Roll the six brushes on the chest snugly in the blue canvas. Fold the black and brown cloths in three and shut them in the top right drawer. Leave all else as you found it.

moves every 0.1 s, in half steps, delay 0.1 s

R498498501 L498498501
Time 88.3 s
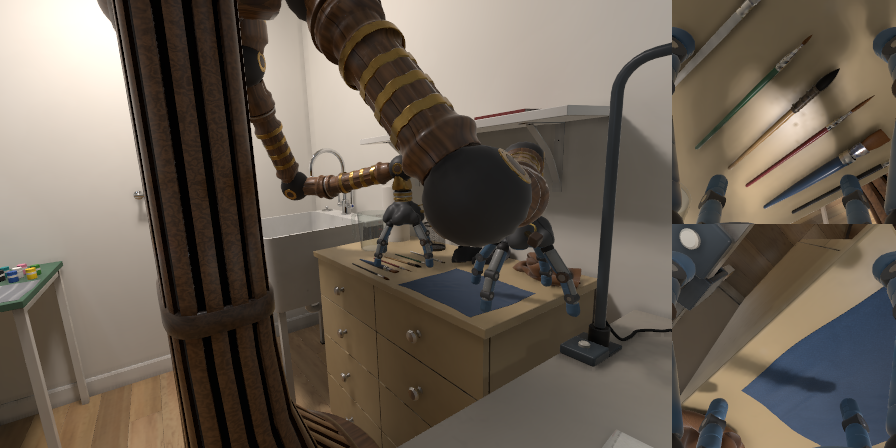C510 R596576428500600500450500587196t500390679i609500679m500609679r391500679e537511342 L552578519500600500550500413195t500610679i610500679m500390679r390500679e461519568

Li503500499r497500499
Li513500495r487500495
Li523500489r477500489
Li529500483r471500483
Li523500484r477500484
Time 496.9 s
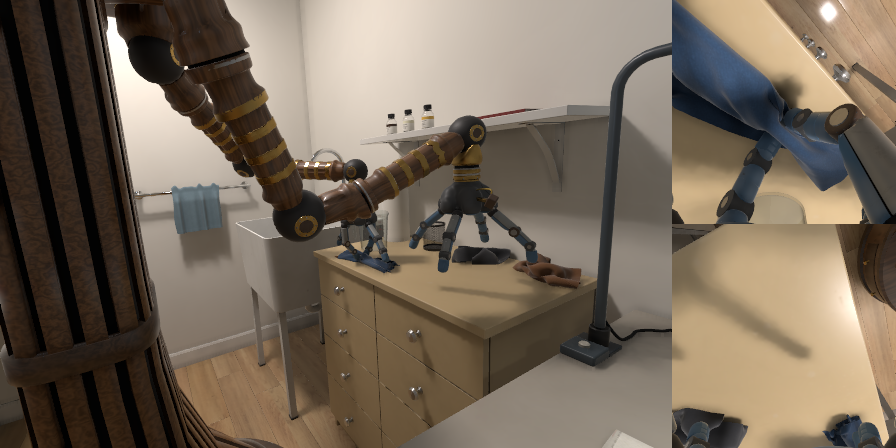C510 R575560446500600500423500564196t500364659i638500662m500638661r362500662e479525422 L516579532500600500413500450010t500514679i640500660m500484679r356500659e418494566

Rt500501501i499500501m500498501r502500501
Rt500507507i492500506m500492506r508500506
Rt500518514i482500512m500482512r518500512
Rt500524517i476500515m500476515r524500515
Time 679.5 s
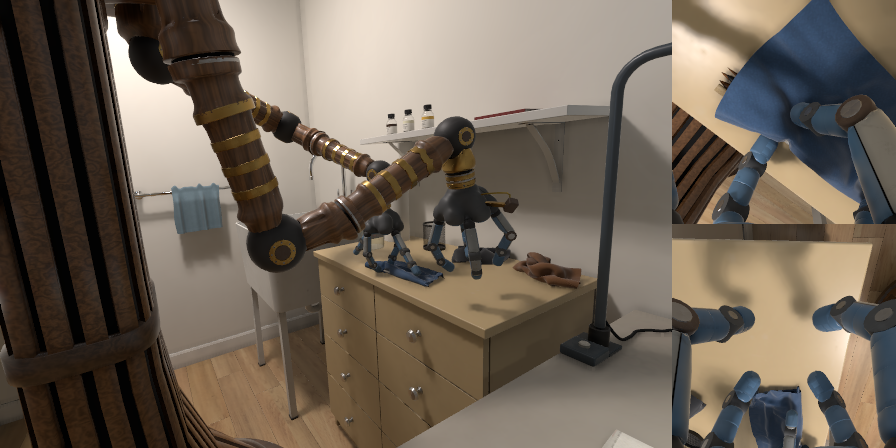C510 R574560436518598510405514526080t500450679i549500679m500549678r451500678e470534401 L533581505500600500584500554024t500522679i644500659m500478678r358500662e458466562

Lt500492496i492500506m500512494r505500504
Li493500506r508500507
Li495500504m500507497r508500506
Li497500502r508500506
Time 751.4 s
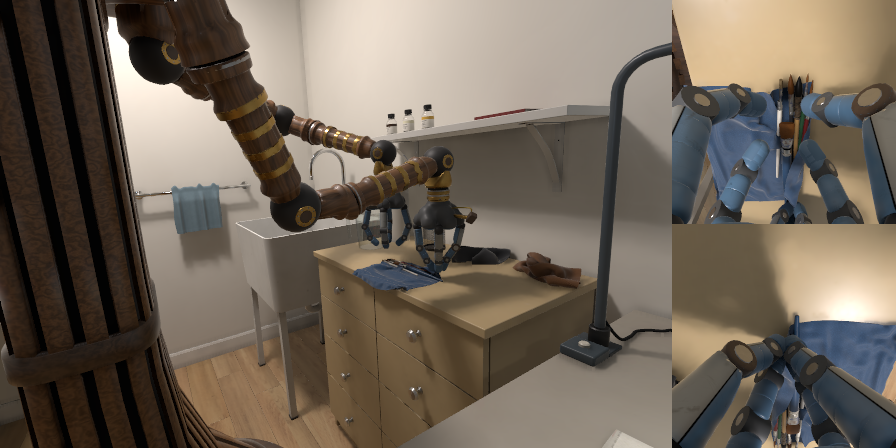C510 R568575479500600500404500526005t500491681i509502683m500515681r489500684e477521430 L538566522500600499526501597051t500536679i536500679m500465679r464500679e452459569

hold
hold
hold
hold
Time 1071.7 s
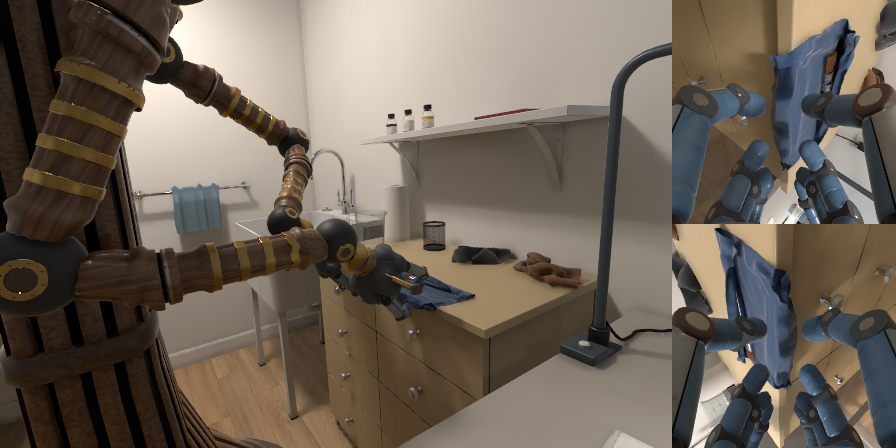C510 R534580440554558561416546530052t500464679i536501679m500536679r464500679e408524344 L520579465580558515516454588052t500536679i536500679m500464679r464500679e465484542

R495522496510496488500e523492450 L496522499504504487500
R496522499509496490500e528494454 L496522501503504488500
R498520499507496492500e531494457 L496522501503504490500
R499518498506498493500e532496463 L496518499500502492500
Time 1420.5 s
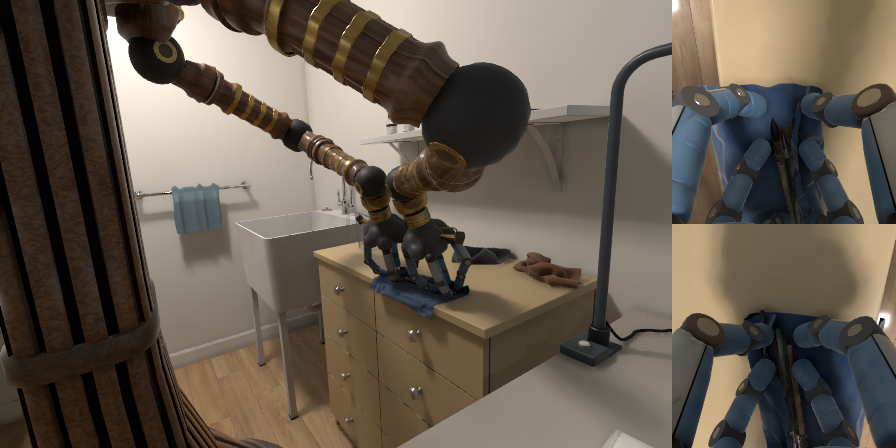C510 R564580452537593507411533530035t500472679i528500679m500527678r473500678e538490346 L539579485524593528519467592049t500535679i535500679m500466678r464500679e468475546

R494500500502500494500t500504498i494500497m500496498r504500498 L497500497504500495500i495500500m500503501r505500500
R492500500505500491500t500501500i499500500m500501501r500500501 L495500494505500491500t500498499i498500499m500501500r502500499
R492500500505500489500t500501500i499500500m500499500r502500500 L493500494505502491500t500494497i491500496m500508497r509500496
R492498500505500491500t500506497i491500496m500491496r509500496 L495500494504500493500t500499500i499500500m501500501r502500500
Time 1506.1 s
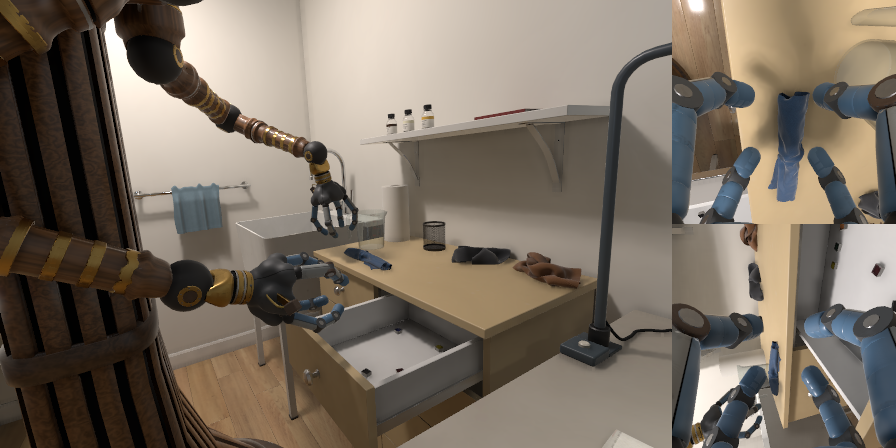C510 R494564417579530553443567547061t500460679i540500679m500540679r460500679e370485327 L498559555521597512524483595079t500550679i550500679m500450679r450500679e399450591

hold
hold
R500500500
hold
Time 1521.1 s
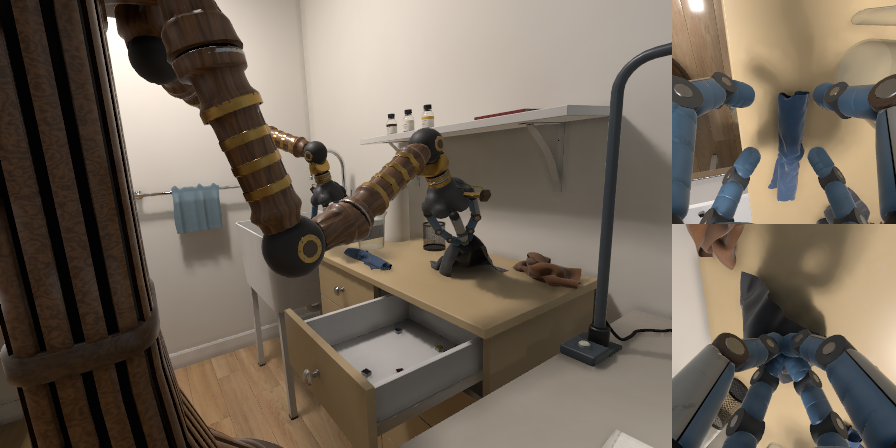C510 R580552471541586531409537520007t500488680i510498679m500514681r488500684e478534390 L498559555521597512524483595079t500550679i550500679m500450679r450500679e398450591

R479460467506494493500
R480458467506494493500
R482456470506492493500
R484454470506492493500
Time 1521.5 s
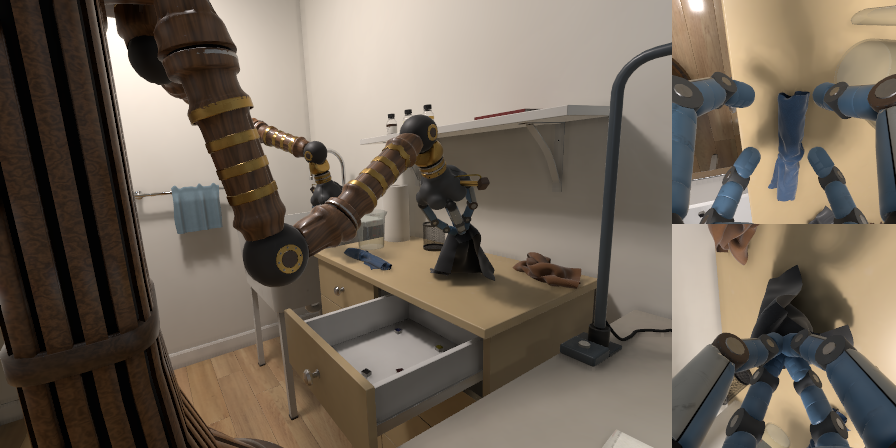C510 R577543466544582537410540517007t500488680i510498679m500514681r488500684e471536387 L498559555521597512524483595079t500550679i550500679m500450679r450500679e398450591

R484454470507492492500
R485454473507492492500
R485454473506492493500
R488452476506492493500
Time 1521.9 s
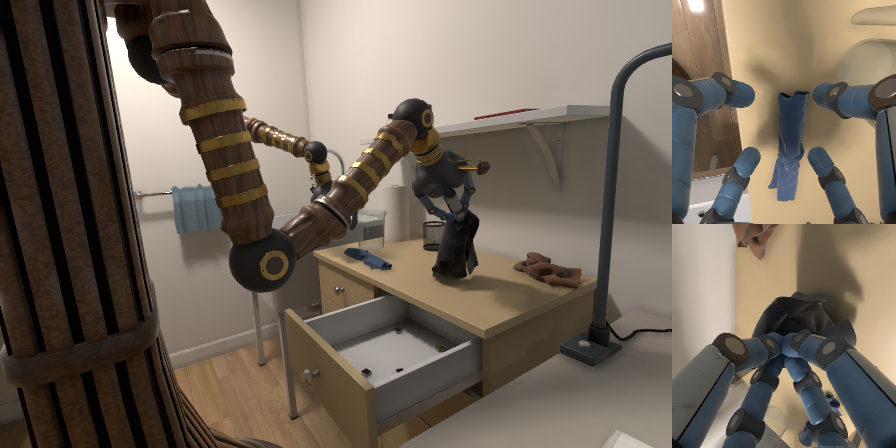C510 R574533460546577543412545514007t500488680i510498679m500514681r488500684e467537385 L498559555521597512524483595079t500550679i550500679m500450679r450500679e398450591

R490454478506492493500
R490454478508490494500
R490452478508490494500t500516491
R490450478507490496500
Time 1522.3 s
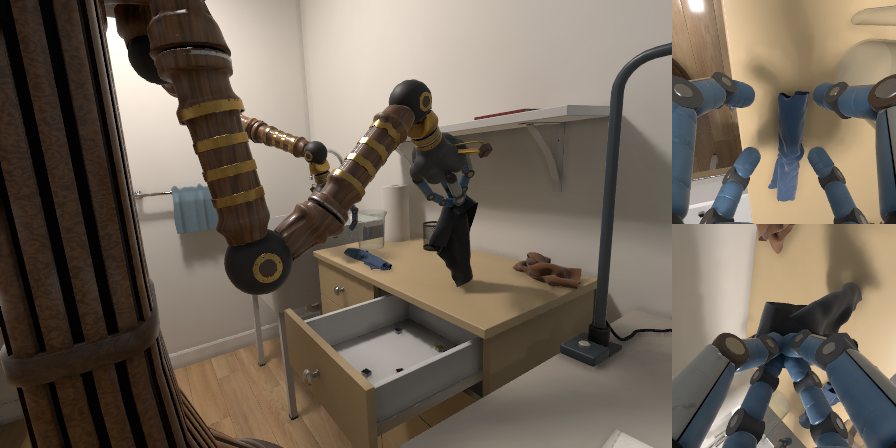C510 R571521456547572551413549510007t500488680i510498679m499514681r488500684e466537383 L498559555521597512524483595079t500550679i550500679m500450679r450500679e399450591

R491450483507490496500
R494454484506490495500
R494458484506490495500
R496462486506492495500
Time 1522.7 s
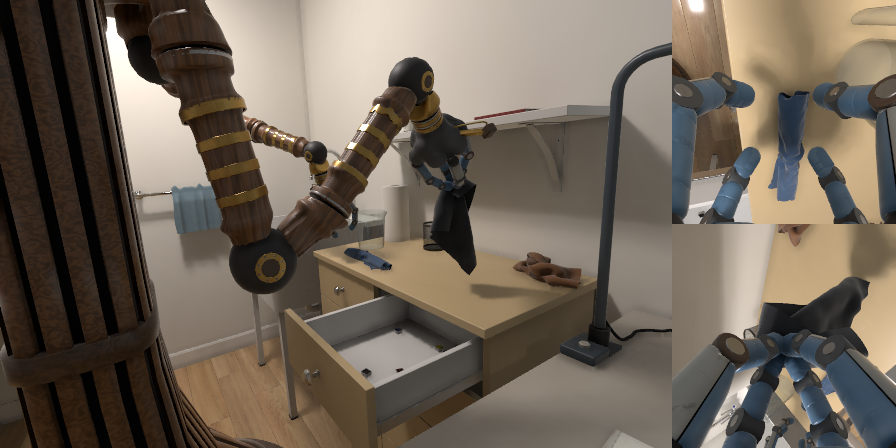C510 R570513453545569557414551506007t500488680i510498679m499514681r488500684e469537383 L498559555521597512524483595079t500550679i550500679m500450679r450500679e399450591

R497466489506494495500
R496470491505494497500
R496472491505494497500
R498478493
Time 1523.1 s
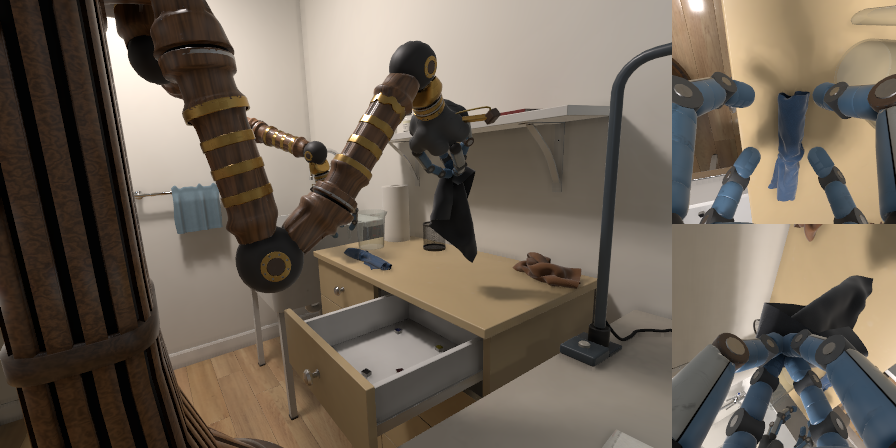C510 R569506452545565561416554504007t500488680i510498679m499514681r488500684e472536383 L498559555521597512524483595079t500550679i550500679m500450679r450500679e398450591

R500484494502496499500
R499490496
hold
hold
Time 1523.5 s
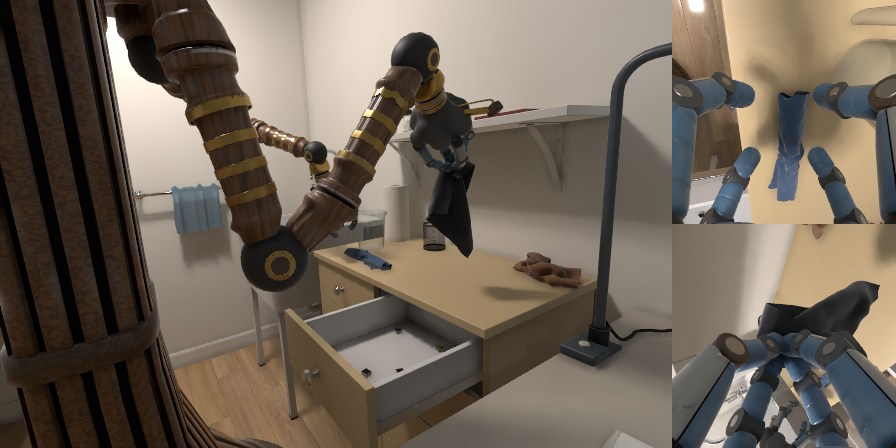C510 R569503451544564563416554503007t500488680i510498679m499514681r488500684e473536383 L498559555521597512524483595079t500550679i550500679m500450679r450500679e398450591

hold
hold
hold
hold
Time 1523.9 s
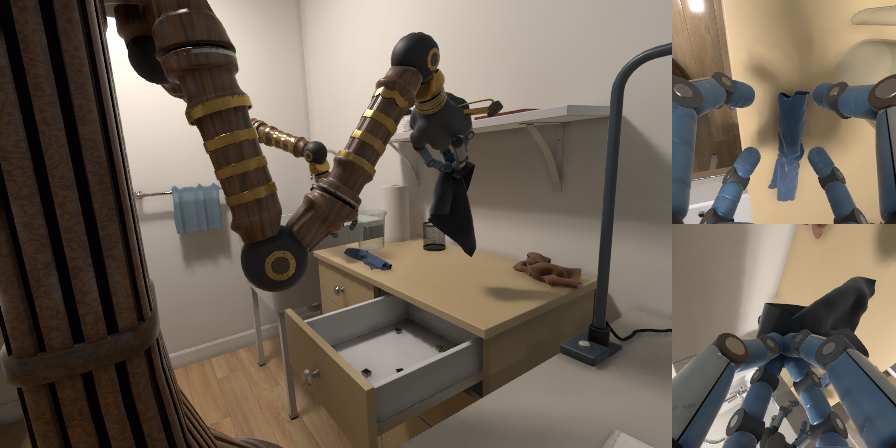C510 R569503451544564563416554503007t500488680i510498679m499514681r488500684e473536383 L498559555521597512524483595079t500550679i550500679m500450679r450500679e398450591

hold
hold
hold
hold
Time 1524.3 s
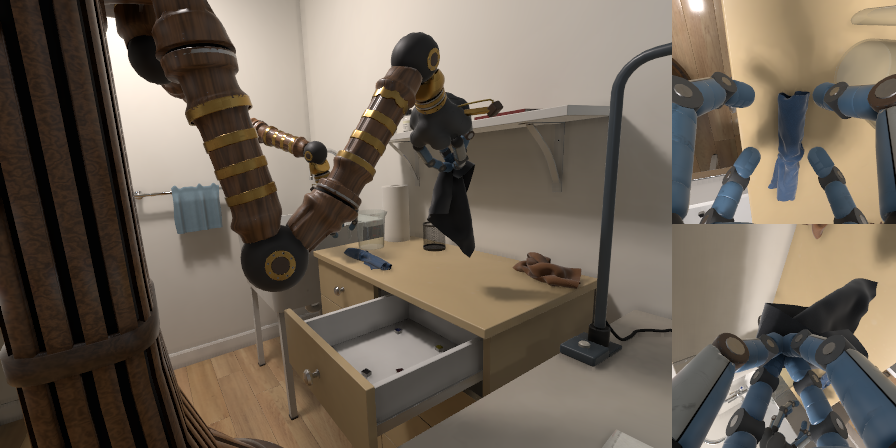C510 R569504451544564563416554503007t500488680i510498679m499514681r488500684e473536383 L498559555521597512524483595079t500550679i550500679m500450679r450500679e398450591

hold
hold
hold
hold
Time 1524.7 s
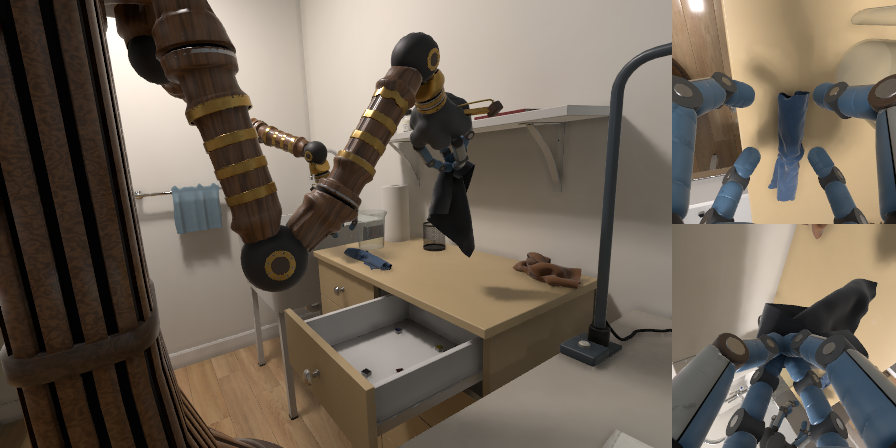C510 R569504451544564563416554503007t500488680i510498679m499514681r488500684e473536383 L498559555521597512524483595079t500550679i550500679m500450679r450500679e398450591

hold
hold
hold
hold
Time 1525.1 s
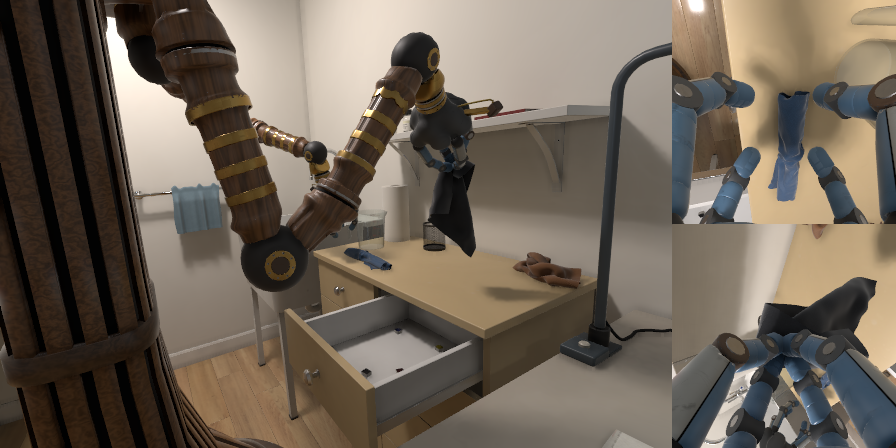C510 R569504451544564563416554503007t500488680i510498679m499514681r488500684e473536383 L498559555521597512524483595079t500550679i550500679m500450679r450500679e398450591

hold
hold
hold
hold
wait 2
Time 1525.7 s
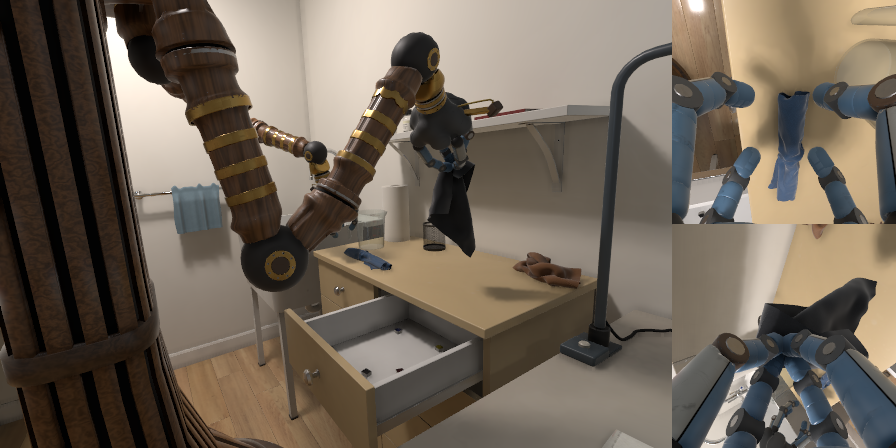C510 R569504451544564563416554503007t500488680i510498679m499514681r488500684e473536383 L498559555521597512524483595079t500550679i550500679m500450679r450500679e398450591

hold
hold
hold
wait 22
L503492490497500497500t500505500i505500500m500495500r495500500
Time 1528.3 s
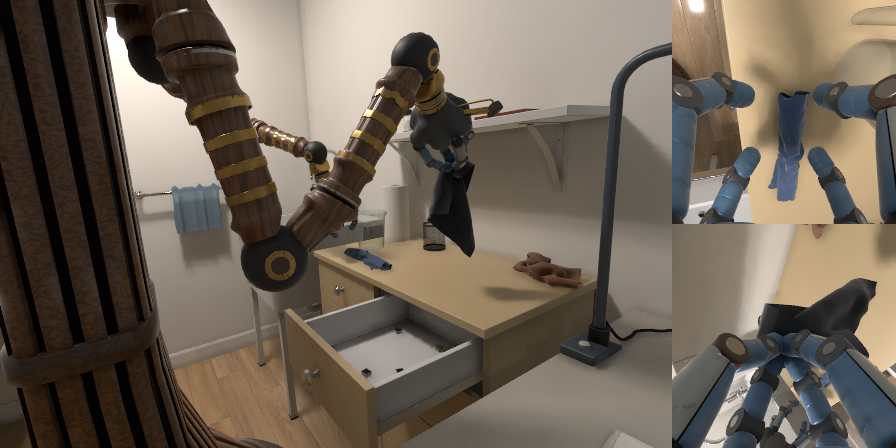C510 R569504451544564563416554503007t500488680i510498679m499514681r488500684e473536383 L498559555521597512524483595079t500550679i550500679m500450679r450500679e398450591

L509486482493502496500t500510500i510500500m500490500r490500500
L514480473491502495500
L519476464487504494500
L523470457483504493500
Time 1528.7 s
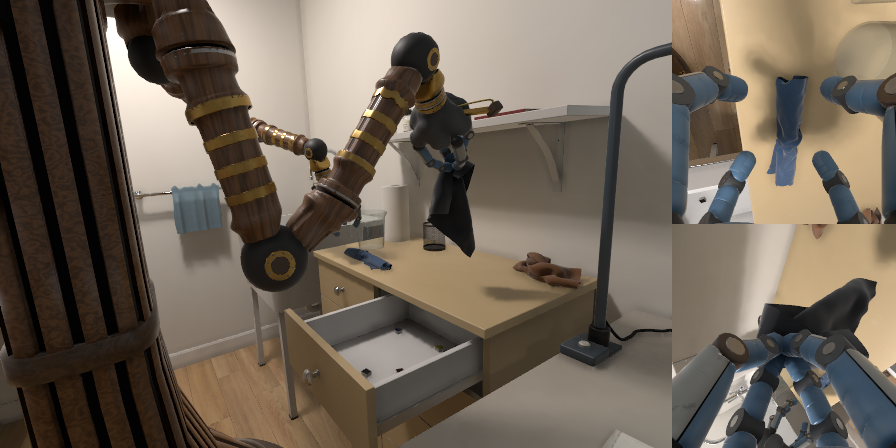C510 R569503451544564563416554503007t500488680i510498679m499514681r488500684e473536383 L502556550524597505526489596098t500559679i559500679m500441679r441500679e398450591

L527468452481504492500
L530468446480506490500
L534468441478506489500
L535472439476506489500
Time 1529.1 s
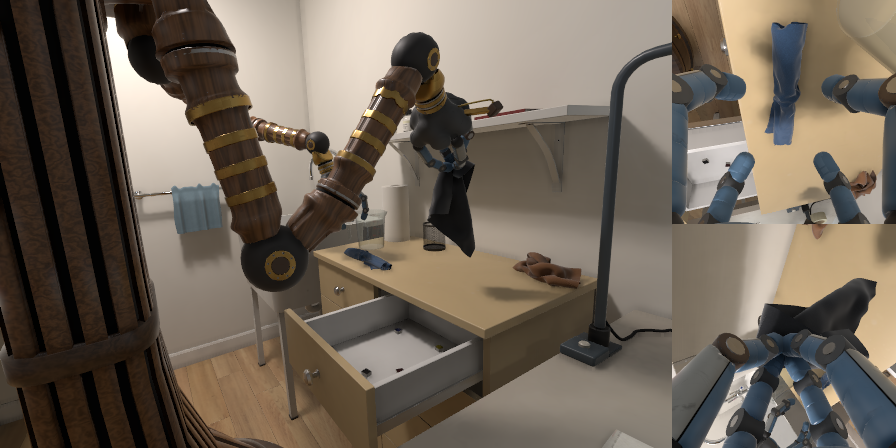C510 R569504451544564563416554503007t500488680i510498679m499514681r488500684e473536383 L509549538531595489529501596099t500559679i560500679m500441679r440500679e398452590

L535476439476506489500e510522493
L536480440478504489500e514520494
L537482438480504490500e519526491
L539484438480504490500
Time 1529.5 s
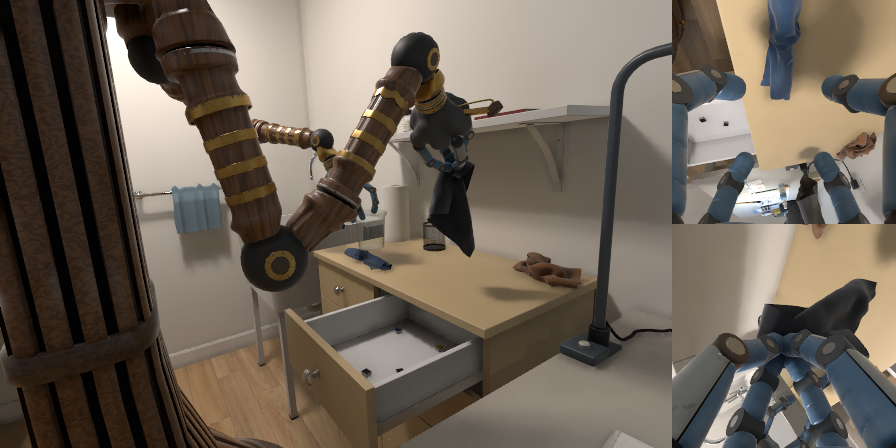C510 R569504451544564563416554503007t500488680i510498679m499514681r488500684e473536383 L518544523537588471534516593099t500559679i560500679m500440679r440500679e401457589

L541482439480504490500
L541484439480504490500
L541486439482504491500
L545488440482504491500
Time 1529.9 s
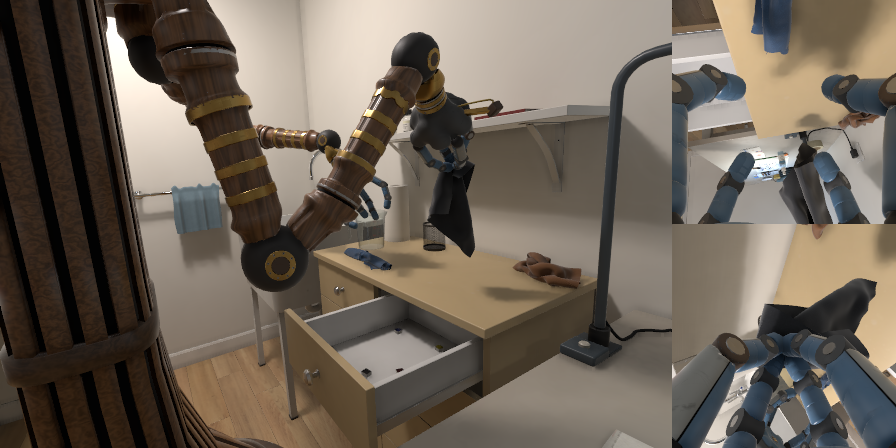C510 R569504451544564563416554503007t500488680i510498679m499514681r488500684e473536383 L527541511542581459537525589099t500559679i560500679m500440679r440500679e406464586

L545490440480504490500
L543492440482504491500e531538478
L540494447484502491500e531532480
L534496454486502492500
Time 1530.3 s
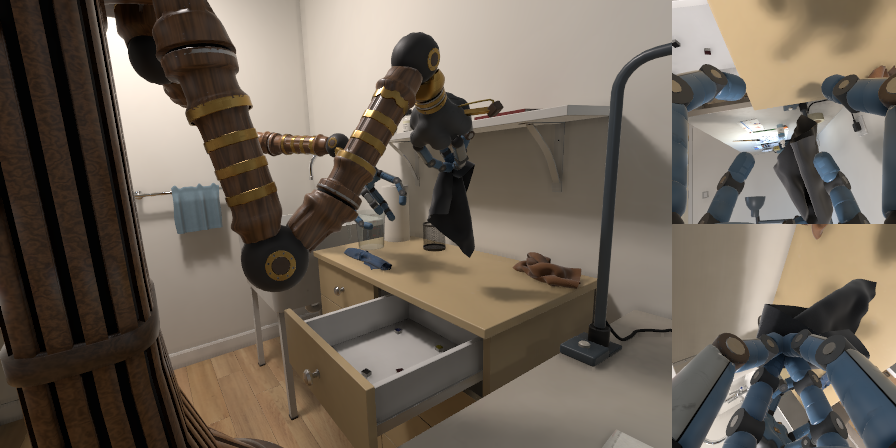C510 R569504451544564563416554503007t500488680i510499680m499514681r488501684e473536383 L538539497545571447542536583099t500559679i560500679m500440679r440500679e413472581

L530496461488502492500
L522498469490502493500
L515498477493500496500
L508498488
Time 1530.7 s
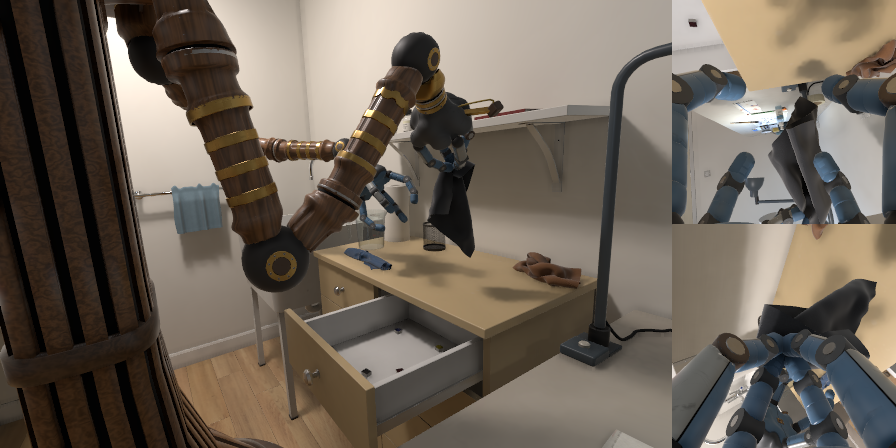C510 R569504451544564563416554503007t500488680i510499680m499514681r488501684e473536383 L543539491547566442544540580099t500559679i560500679m500440679r440500679e416478578

hold
hold
hold
hold
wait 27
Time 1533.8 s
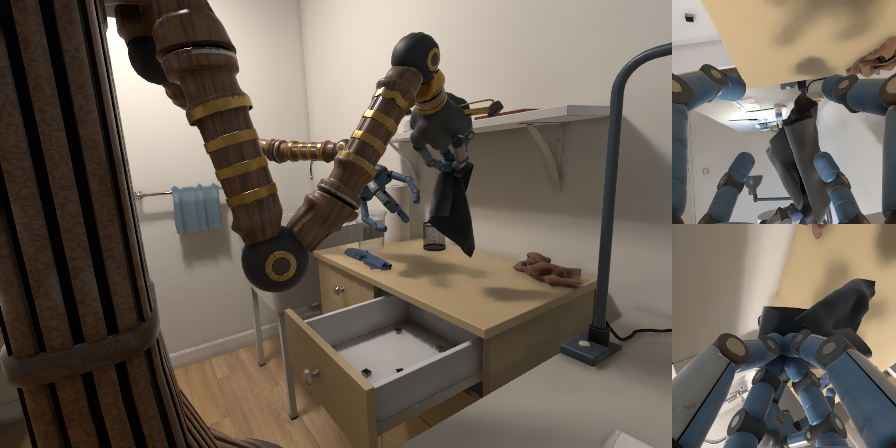C510 R569504451544564563416554503004t500489680i510499680m498513681r489503683e473536383 L543539491547566442544540581099t500559679i560500679m500440679r440500679e417478577

hold
hold
hold
hold
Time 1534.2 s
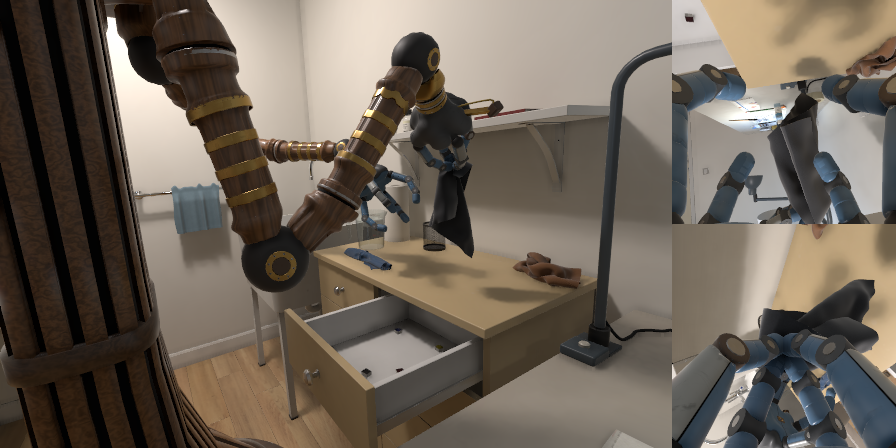C510 R569504451544564563416554503005t500489680i510499680m498513681r489502683e473536383 L543539491547566442544540581099t500559679i560500679m500440679r440500679e417478577

hold
hold
hold
hold
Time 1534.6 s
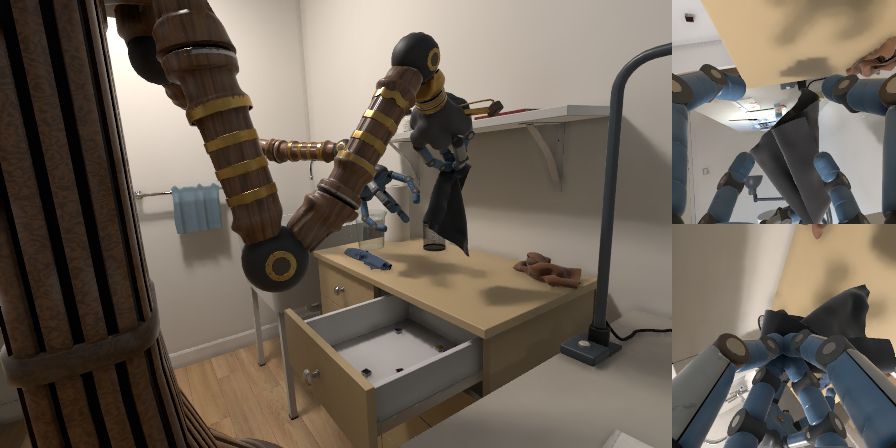C510 R569504451544564563416554503005t500489680i510499680m498513681r489502683e473536383 L543539491547566442544540581099t500559679i560500679m500440679r440500679e417478577

hold
hold
hold
hold
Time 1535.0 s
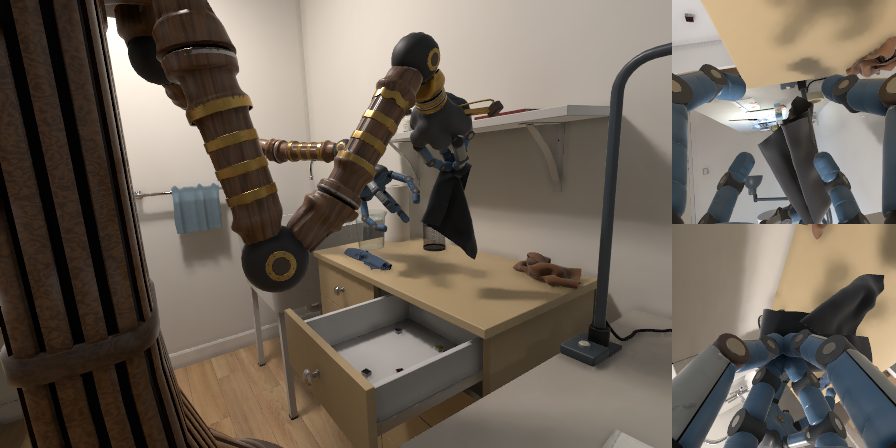C510 R569504451544564563416554503005t500489680i510499680m498513681r489502683e473536383 L543539491547566442544540581099t500559679i560500679m500440679r440500679e417478577

hold
hold
hold
hold
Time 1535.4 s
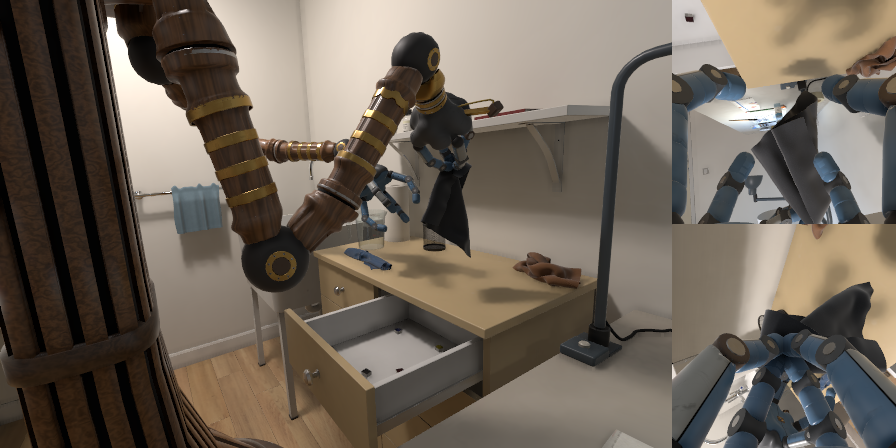C510 R569504451544564563416554503005t500489680i510499680m498513681r489502683e473536383 L543539491547566442544540581099t500559679i560500679m500440679r440500679e417478577

hold
hold
hold
hold
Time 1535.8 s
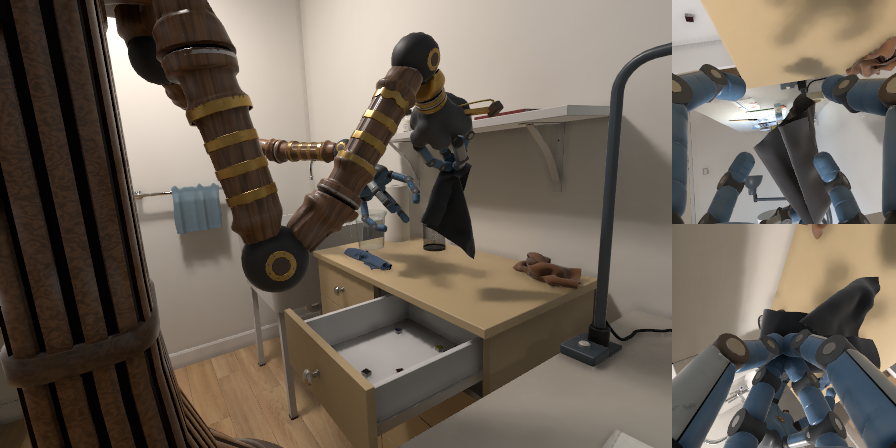C510 R569504451544564563416554503005t500489680i510499680m498513681r489502683e473536383 L543539491547566442544540581099t500559679i560500679m500440679r440500679e417478577

hold
hold
hold
hold
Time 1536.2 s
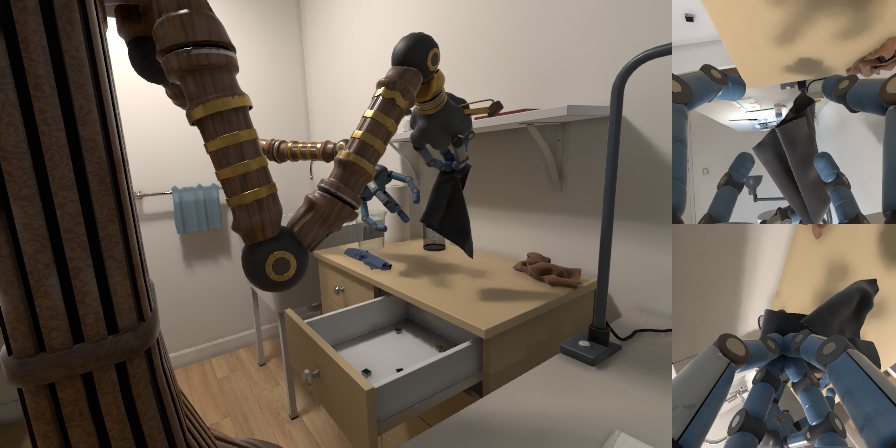C510 R569504451544564563416554503005t500489680i510499680m498513681r489502683e473536383 L543539491547566442544540581099t500559679i560500679m500440679r440500679e417478577

hold
hold
hold
hold
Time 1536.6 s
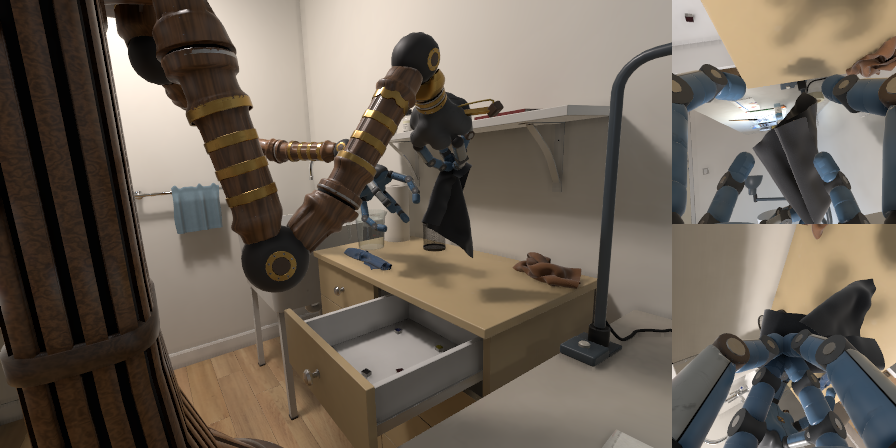C510 R569504451544564563416554503005t500489680i510499680m498513681r489502683e473536383 L543539491547566442544540581099t500559679i560500679m500440679r440500679e417478577

hold
hold
hold
hold
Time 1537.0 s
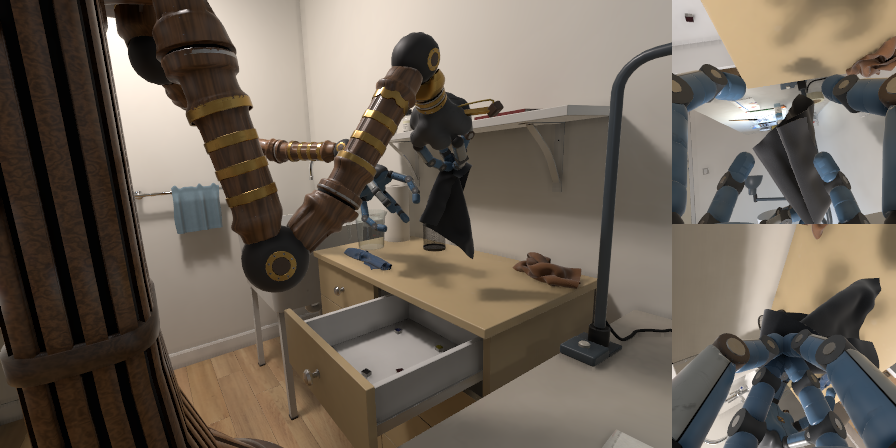C510 R569504451544564563416554503005t500489680i510499680m498513681r489502683e473536383 L543539491547566442544540581099t500559679i560500679m500440679r440500679e417478577

hold
hold
hold
hold
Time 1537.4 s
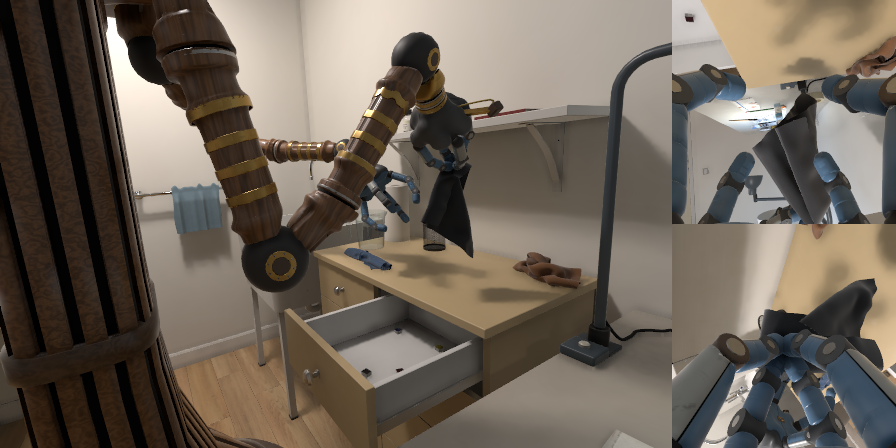C510 R569504451544564563416554503005t500489680i510499680m498513681r489502683e473536383 L543539491547566442544540581099t500559679i560500679m500440679r440500679e417478577

hold
R494502505 L496498499t500496500i496500500m500504500r505500500
R493506510500502500500 L495498503502500501500t500490500i490500500m500510500r510500500
R490508514 L494500507504500501500t500488500i488500500m500512500r512500500
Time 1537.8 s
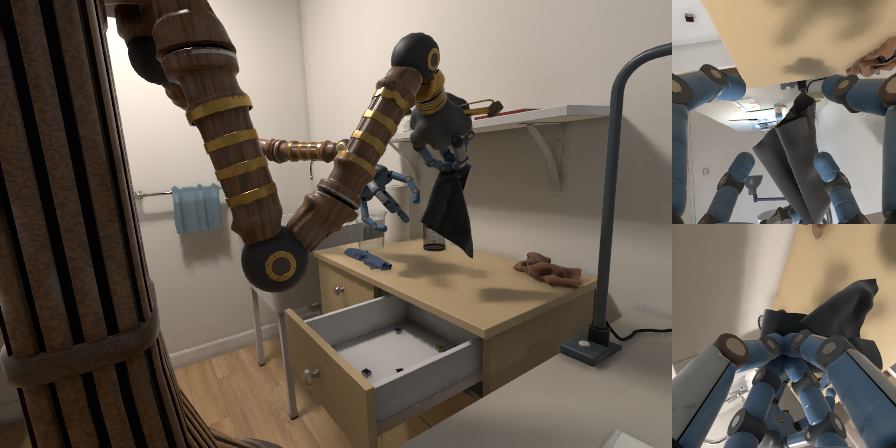C510 R569504452544564562416554504005t500489680i510499680m498513681r489502683e472536383 L543539492547567442544539581091t500555679i556500679m500444679r444500679e416478578

R487510517498502501500 L493500508504500501500t500488500i488500500m500512500r513500500
R486514519 L493498508506500502500t500489500i488500500m500512500r512500500
R486518521498502501500 L493498510505498504500t500497499i496500499m500504499r504500499
R485520523 L493498510505498504500t500494498i492500497m500508497r509500497
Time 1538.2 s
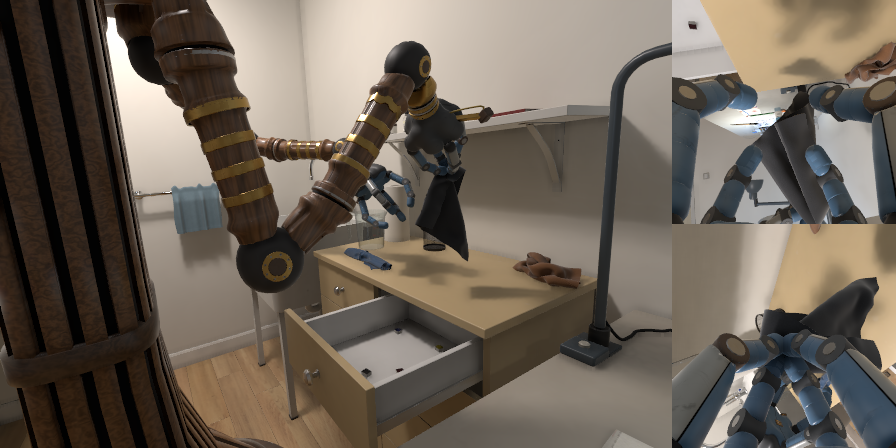C510 R566508457544566561415553504005t500489680i510499680m498513681r489502683e470537383 L541539494546569445543537582065t500542679i543500679m500458679r458500679e416476579

R485522523498502501500 L493500510507500504500t500498500i497500500m500503500r502500500e506480508
R486524521 L492500512507500504500t500497500i497500500m500503500r504500499e510476507
R486528521498502501500 L492500512509498505500t500496499i495500499m500505499r506500498
R485532516497504503500 L492502512509498505500t500501501i501500501m500499501r499500501
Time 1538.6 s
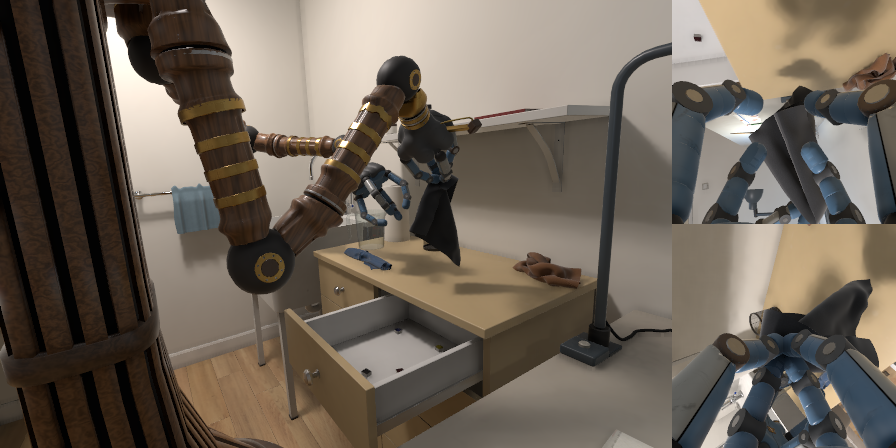C510 R563514462544568559415552504005t500489680i510499680m498513681r489502683e465537384 L540539498545574449541534585057t500538678i539500678m500462678r463500677e417471581

R490534512497504503500 L495502511509498505500t500499500i498500500m500502500r502500500
R494538507497504503500 L495502511509498505500t500502501i502500502m500497502r496500502
R496542501 L495504509511498505500
R499544496498502501500 L497504510511498505500
